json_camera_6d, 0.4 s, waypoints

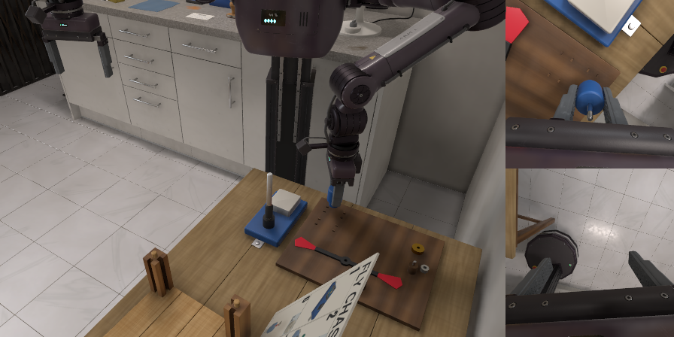R -384 -225 898, 1 80 60, -98 -10 15, 110. L 197 64 946, 1 80 60, 3 -60 80, 35. Base. Camera 1480, -1 -80 -60
{"right": {"position": [-0.384, -0.225, 0.898], "rotation": [-0.184, 0.592, -0.785, -0.983, -0.104, 0.153], "gripper": 0.110}, "left": {"position": [0.197, 0.064, 0.946], "rotation": [-1.000, -0.009, 0.028, 0.028, -0.601, 0.799], "gripper": 0.035}, "base": [0.000, 0.000, 0.000]}

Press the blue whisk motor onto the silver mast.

{"right": {"position": [-0.384, -0.225, 0.898], "rotation": [-0.184, 0.591, -0.786, -0.983, -0.105, 0.152], "gripper": 0.110}, "left": {"position": [0.161, 0.003, 0.885], "rotation": [-1.000, -0.010, 0.028, 0.028, -0.603, 0.797], "gripper": 0.025}, "base": [0.000, 0.000, 0.000]}
